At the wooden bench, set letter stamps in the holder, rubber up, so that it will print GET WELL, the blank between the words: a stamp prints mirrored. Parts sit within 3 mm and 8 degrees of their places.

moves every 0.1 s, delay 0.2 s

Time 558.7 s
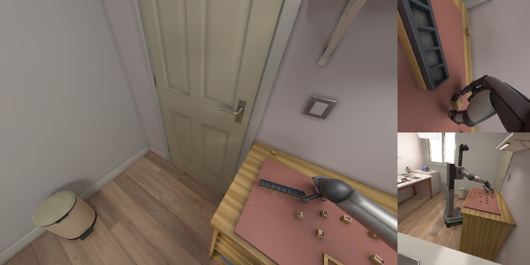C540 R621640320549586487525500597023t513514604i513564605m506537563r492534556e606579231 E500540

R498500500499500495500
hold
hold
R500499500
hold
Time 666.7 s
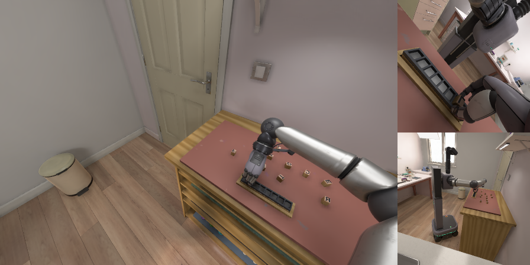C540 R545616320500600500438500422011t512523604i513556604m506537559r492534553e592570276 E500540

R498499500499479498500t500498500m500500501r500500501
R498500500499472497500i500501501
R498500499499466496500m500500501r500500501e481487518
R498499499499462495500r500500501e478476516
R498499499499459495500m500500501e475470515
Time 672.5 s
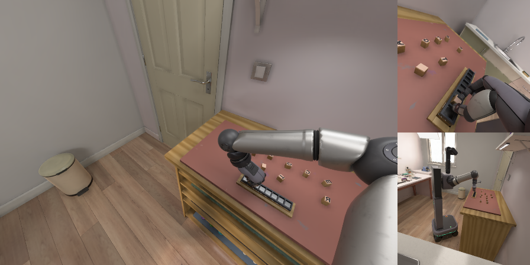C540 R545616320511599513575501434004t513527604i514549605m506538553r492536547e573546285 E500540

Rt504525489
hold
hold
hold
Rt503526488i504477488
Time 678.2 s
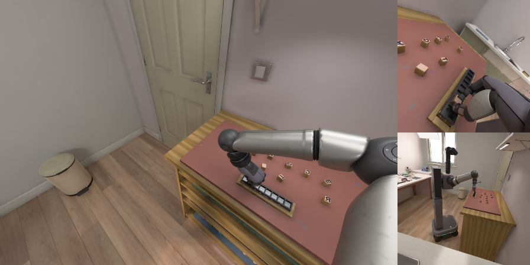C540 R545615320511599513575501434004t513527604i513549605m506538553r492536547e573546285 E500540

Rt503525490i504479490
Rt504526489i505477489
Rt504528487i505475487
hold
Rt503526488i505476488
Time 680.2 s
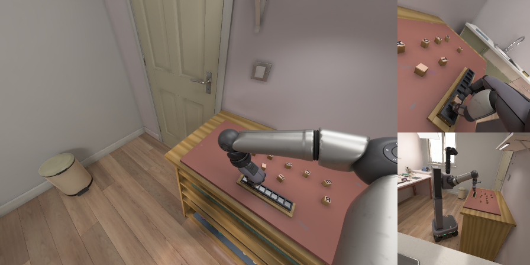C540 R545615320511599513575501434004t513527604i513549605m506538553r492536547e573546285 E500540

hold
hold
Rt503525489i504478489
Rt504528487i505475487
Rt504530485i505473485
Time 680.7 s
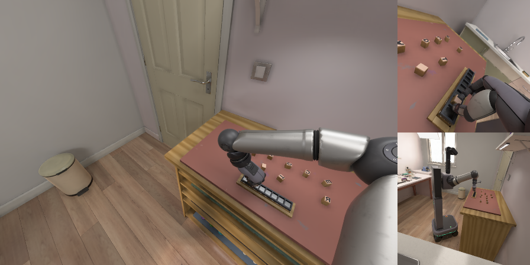C540 R545616320511599513575501434004t513527604i513549604m506538553r492536547e573546285 E500540

hold
Ri505473485
hold
hold
Rt504528487i505474486m499497503
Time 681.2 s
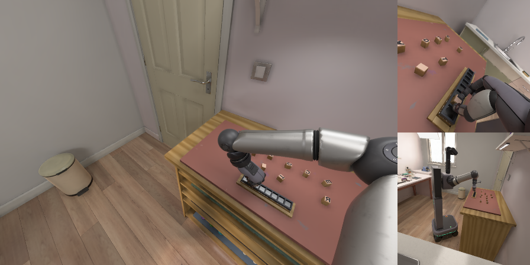C540 R545616320511599513575501434004t513527604i514549604m506538553r492536547e573546285 E500540

Rm499500507
Rm499501508
Rm500501509
Rm500502509
Rm500503509
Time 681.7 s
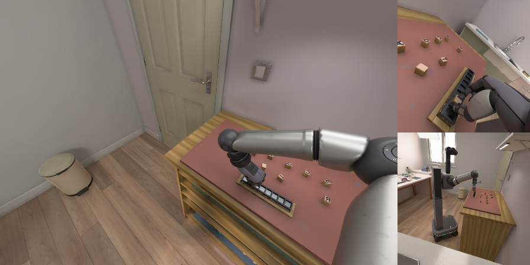C540 R545615320511599513575501434003t512527604i513549604m505537558r492536547e573546285 E500540

Rm499504509
Rm499505509
Rt505529486m500506509
Rm500507509
Rm500508509
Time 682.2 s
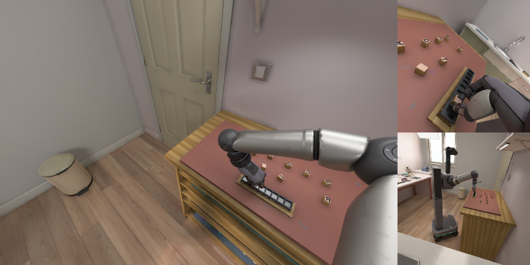C540 R545615320511599514575501434005t512527604i513549604m504541572r492536547e573546285 E500540

hold
hold
hold
hold
hold
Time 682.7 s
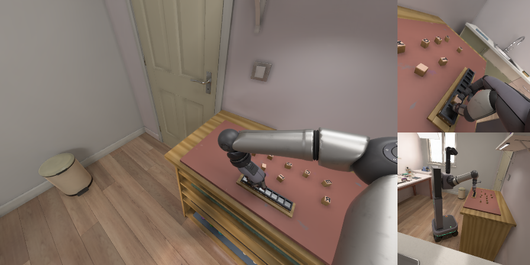C540 R545615320511599513575501434010t513527604i513549604m504550584r492536547e573546285 E500540

hold
hold
hold
hold
hold
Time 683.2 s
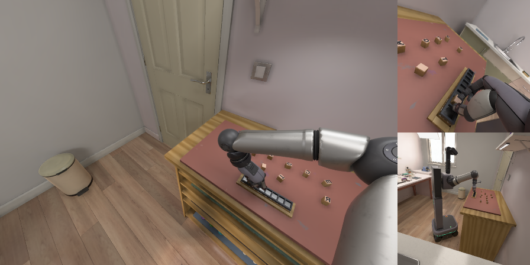C540 R545615320511599513575501434010t513527604i513549604m504550584r492536547e573546285 E500540

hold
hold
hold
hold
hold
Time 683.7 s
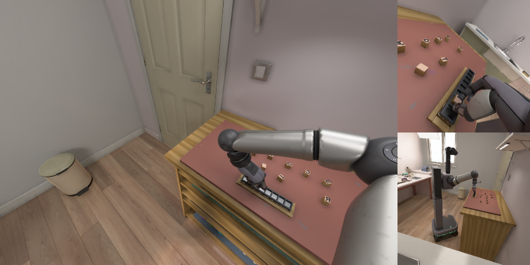C540 R545615320511599513575501434010t513527604i513549604m504550584r492536547e573546285 E500540

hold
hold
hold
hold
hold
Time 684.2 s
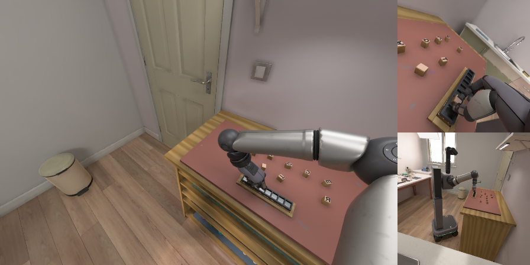C540 R545615320511599513575501434010t513527604i513549604m504550584r492536547e573546285 E500540

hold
Ri503481492m500506506
Ri503492500m500494502
Ri503492499m500504505
Ri502492499m500512506
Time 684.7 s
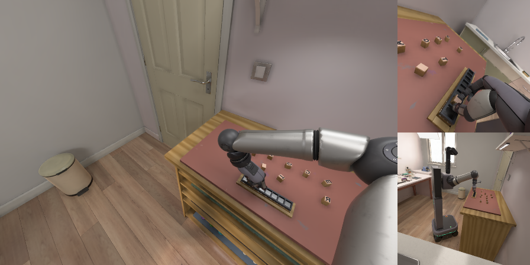C540 R545615320511599513575501434010t513527604i514550605m504551585r492536547e573546285 E500540

Ri501485496m500512507
Rt503523488m500512505
Rm500508504
Rm500507504
Rm500505504
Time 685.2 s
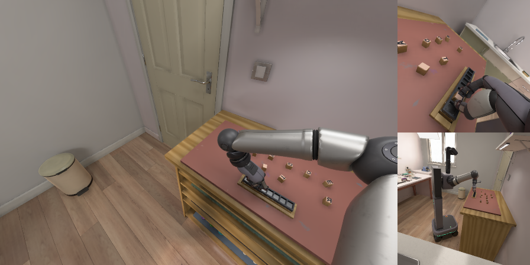C540 R545615320511598513575501434013t515534602i521556608m503562594r492536547e573546285 E500540

Rm500504503
hold
Rm500505503
Ri497482496
Ri498483496m500504503
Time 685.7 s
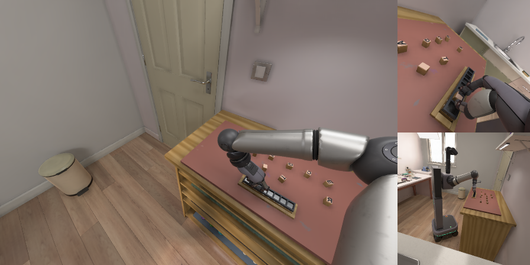C540 R545615320511598514575501434016t514535602i521558608m503571600r492536547e573546285 E500540

Rm500505503
hold
Rm500505502
Ri497483496m500505502
Ri497484497m500504502
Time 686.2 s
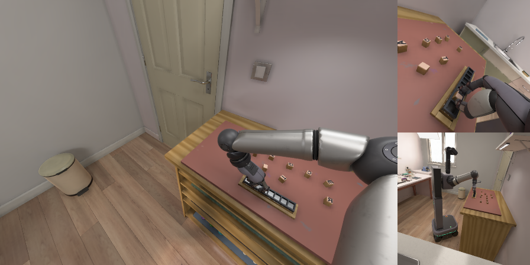C540 R545615320511598513575501434019t514536601i523559608m503578604r492536547e574546285 E500540

Ri498484497m500503502
Rm501501502
Rm501498502
Ri497484497m501494501
hold
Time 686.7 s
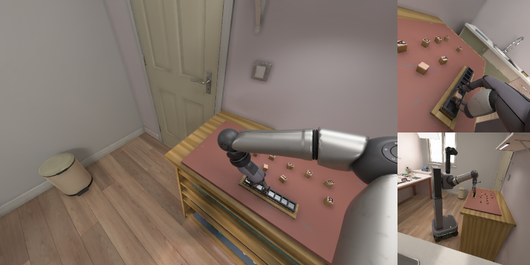C540 R545615320511599513575500434022t515538601i526560609m503585606r492536547e573546285 E500540

Rm499494498
Ri496484498m498495498
Ri496484498m498496498
Rm499500500
Rm501503501
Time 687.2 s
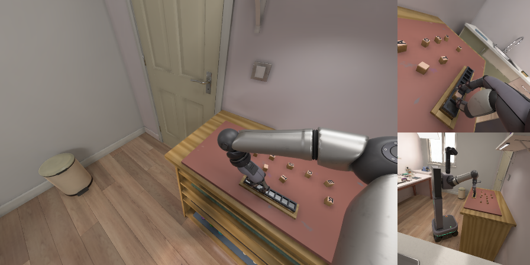C540 R545615320511599513575500434018t515539600i528560608m503579604r492536547e573546285 E500540

hold
hold
Rm500502501
hold
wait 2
Ri495486498m501498501
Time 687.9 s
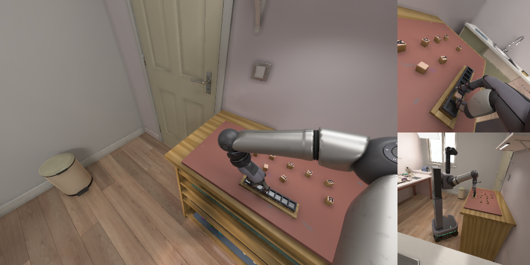C540 R545615320511598513575500433021t515537601i529559608m503582605r492536547e573546285 E500540

hold
Ri494485498m500498500
Rm500498500
Rm499498499
Rm499499500
Ri495485498
Rm500501501
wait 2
Rm501500500
hold
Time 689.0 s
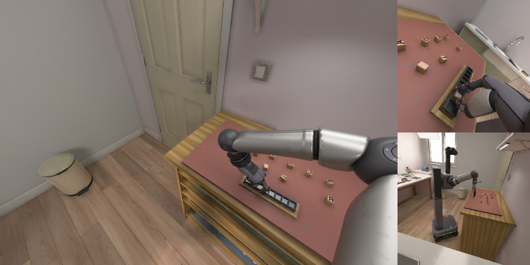C540 R545615320511598513575500434020t515538601i530559608m503581605r492536547e573546285 E500540

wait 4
Rm499500501
hold
hold
hold
Rm500498500
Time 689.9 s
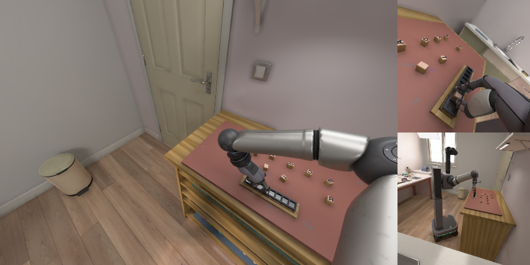C540 R545615320511598513575500434020t514538601i531559608m503582605r492536547e573546285 E500540

hold
Rm500499500
hold
hold
hold
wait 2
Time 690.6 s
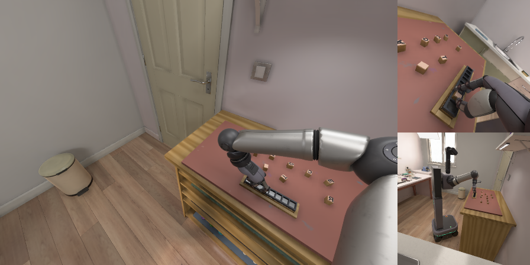C540 R545615320511598513575501434019t514538601i531559608m503581605r492536547e573546285 E500540

hold
hold
hold
hold
hold
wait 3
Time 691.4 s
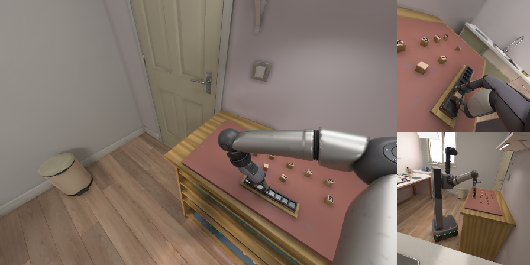C540 R545615320511598513575501434019t515538601i531560608m503581605r492536547e573546285 E500540

R499501500502499499500
R499501499503499497500
R498502499505499496500
R498502499506499495500
R498502500506499496500
R498502500506499496500
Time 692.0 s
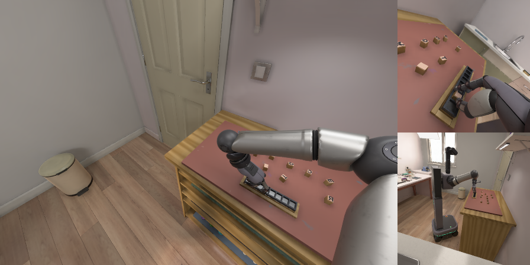C540 R545615320514598516575500434020t514538601i531559608m503582605r492536547e573546285 E500540

Ri495488499m500497502
R499502500m501495502
Ri495487499m501493503
Rm501491503
Rm501489502
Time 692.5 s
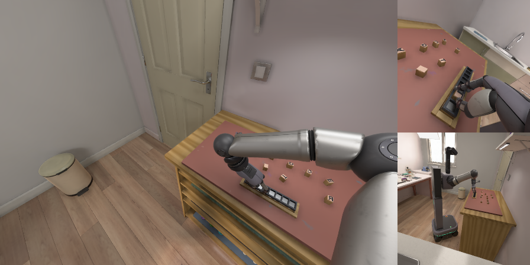C540 R545615320519596522575500434021t515539600i531560608m503583605r492536547e571545286 E500540

Rm500488501
hold
Rm499501499
Rm498505498
Rm497509497
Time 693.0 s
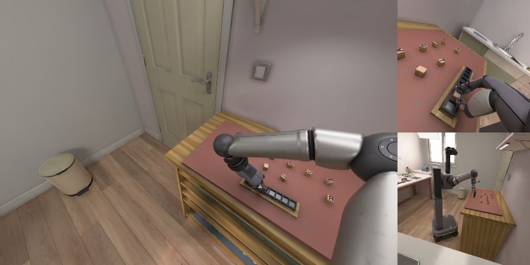C540 R545615320520596522575500434017t515539600i532560608m504577606r492536547e571544286 E500540

Rm498508497
Rt502515491m499504499
R500502500m501498501
hold
hold
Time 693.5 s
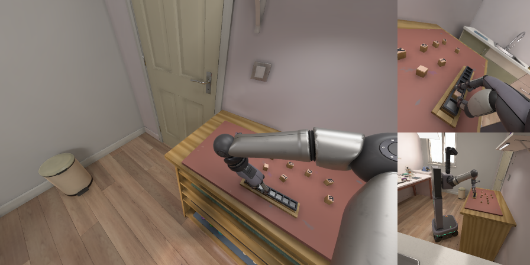C540 R545615320519595523575501434021t515541599i532562608m501587603r492536547e571544285 E500540

hold
Ri494485499m502496502
Ri494486499m502495502
hold
Rm503493502
Ri494486499m504493501
Rm505494500
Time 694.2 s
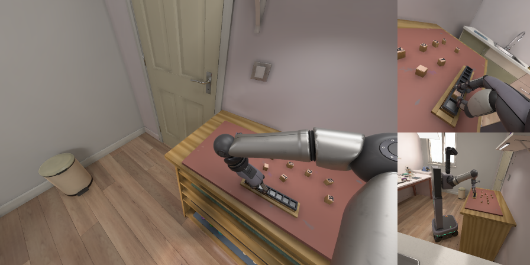C540 R545615320519596523575501434019t516541599i533562608m502582606r492536547e572545285 E500540

Rm501502498
Ri494487499m502506497
Rm502509497
Rm503508498
Rt497484505i496508500m502503500
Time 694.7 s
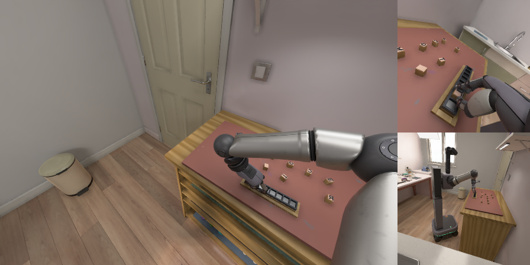C540 R545616320519596523575501434019t515540600i532562608m503581605r492536547e572545285 E500540

Rt496471504i496510500m500497502
Rt496467504i496510500m498494502
Rt498475501i495509500m497491503
Rt499488500i494509499m496488502
Rt500497500i494509499m497488502
